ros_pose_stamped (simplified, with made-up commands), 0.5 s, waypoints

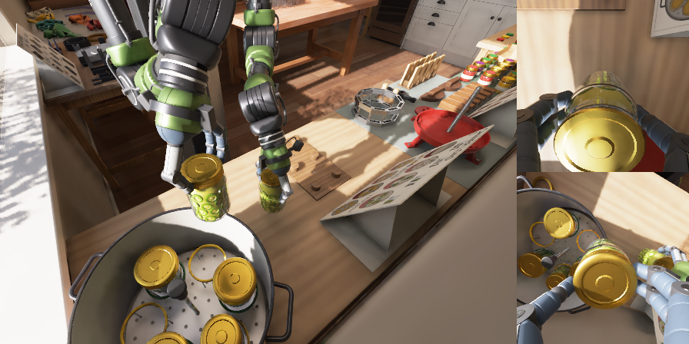R 502 -240 345, -1 1 -100, -45 89 1, 65, tips 0 -39 144, 12 43 146, -12 42 147. L 485 -52 137, 0 1 -100, 99 -14 0, 70, tips 0 43 145, 12 -43 146, -12 -44 147. Base. Camera 787 -332 641, -54 41 -73, 62 79 -2
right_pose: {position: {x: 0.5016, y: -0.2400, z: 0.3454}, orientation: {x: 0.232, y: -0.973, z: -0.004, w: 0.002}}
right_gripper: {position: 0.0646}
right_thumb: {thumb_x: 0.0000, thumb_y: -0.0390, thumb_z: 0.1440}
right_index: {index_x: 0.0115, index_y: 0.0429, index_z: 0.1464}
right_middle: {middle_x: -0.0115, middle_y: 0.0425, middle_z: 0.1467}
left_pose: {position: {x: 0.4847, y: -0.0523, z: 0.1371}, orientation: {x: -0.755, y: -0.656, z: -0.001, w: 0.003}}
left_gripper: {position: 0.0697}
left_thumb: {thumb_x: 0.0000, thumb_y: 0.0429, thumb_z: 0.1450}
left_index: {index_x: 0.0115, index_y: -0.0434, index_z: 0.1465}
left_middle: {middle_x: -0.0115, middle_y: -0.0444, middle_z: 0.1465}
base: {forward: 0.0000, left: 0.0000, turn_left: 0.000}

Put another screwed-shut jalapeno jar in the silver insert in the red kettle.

right_pose: {position: {x: 0.5131, y: -0.2940, z: 0.2349}, orientation: {x: -0.004, y: -1.000, z: 0.001, w: 0.001}}
right_gripper: {position: 0.0499}
right_thumb: {thumb_x: 0.0000, thumb_y: -0.0080, thumb_z: 0.1365}
right_index: {index_x: 0.0115, index_y: 0.0161, index_z: 0.1420}
right_middle: {middle_x: -0.0115, middle_y: 0.0158, middle_z: 0.1423}
left_pose: {position: {x: 0.4805, y: -0.0906, z: 0.0889}, orientation: {x: -0.776, y: -0.631, z: 0.000, w: -0.002}}
left_gripper: {position: 0.0548}
left_thumb: {thumb_x: 0.0000, thumb_y: 0.0113, thumb_z: 0.1372}
left_index: {index_x: 0.0115, index_y: -0.0177, index_z: 0.1416}
left_middle: {middle_x: -0.0115, middle_y: -0.0167, middle_z: 0.1416}
base: {forward: 0.0001, left: 0.0000, turn_left: 0.000}
